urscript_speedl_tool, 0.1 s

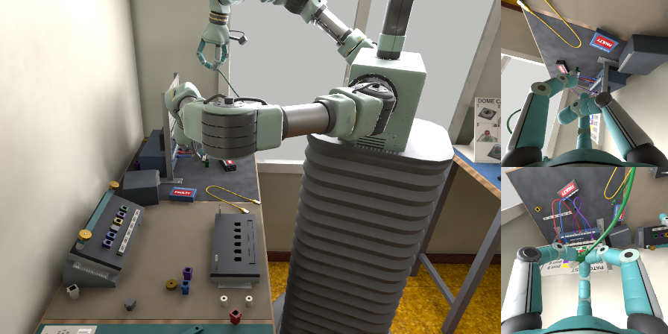R -117 280 1191, -14 99 6, -63 -4 -78, 8, tips 0 -19 132, 8 5 132, -7 4 132. L -147 464 941, -1 82 58, -68 42 -60, 31, tips 0 -29 102, 18 -10 146, -18 -11 147. Base. Camera 697, 2 48 88, 100 -5 0

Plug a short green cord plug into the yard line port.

speedl(in_tool([0.000, 0.000, 0.000, 0.00, 0.00, 0.00]), a=5) # right
rq_move(255) # right
set_thumb([0.000, 0.000, 0.000]) # right
set_index([0.000, 0.000, 0.000]) # right
set_middle([0.000, 0.000, 0.000]) # right
speedl(in_tool([0.002, -0.089, 0.011, 0.00, 0.00, 0.00]), a=5) # left
rq_move(199) # left
set_thumb([0.000, 0.000, 0.000]) # left
set_index([0.000, 0.000, 0.000]) # left
set_middle([0.000, 0.000, 0.000]) # left
set_base([0.000, 0.000, 0.00])
